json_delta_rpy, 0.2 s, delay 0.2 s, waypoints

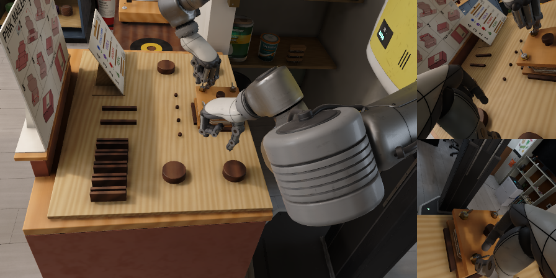R 500 -214 101, 0 1 -100, -78 63 0, 8, tips 16 33 134, 17 66 135, 7 47 72, -11 44 65. L 472 47 127, 0 0 -100, -83 55 0, 33, tips 13 -17 135, 16 -84 135, 7 -47 80, -11 -44 71. Base. Camera 580 687 735, -10 -72 -69, -99 3 11

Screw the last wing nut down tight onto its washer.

{"right": {"position": {"x": 0.4, "y": 0.1, "z": -12.1}, "rotation": {"roll": -0.1, "pitch": 0.0, "yaw": -0.2}, "thumb": {"thumb_x": -0.6, "thumb_y": -0.4, "thumb_z": -0.1}, "index": {"index_x": -0.9, "index_y": 2.1, "index_z": 0.6}, "middle": {"middle_x": -0.6, "middle_y": -0.5, "middle_z": 7.3}, "ring": {"ring_x": 0.0, "ring_y": -0.4, "ring_z": 4.8}}, "left": {"position": {"x": -0.5, "y": -0.3, "z": 0.2}, "rotation": {"roll": -0.1, "pitch": -0.2, "yaw": -0.1}, "grip": 0.30, "thumb": {"thumb_x": 0.2, "thumb_y": -0.5, "thumb_z": 0.0}, "index": {"index_x": 0.0, "index_y": 0.2, "index_z": 0.0}, "middle": {"middle_x": 0.0, "middle_y": 0.0, "middle_z": 0.1}, "ring": {"ring_x": 0.0, "ring_y": -0.3, "ring_z": -0.7}}, "base": {"forward": 0.1, "left": -0.1, "turn_left": 0.0}}
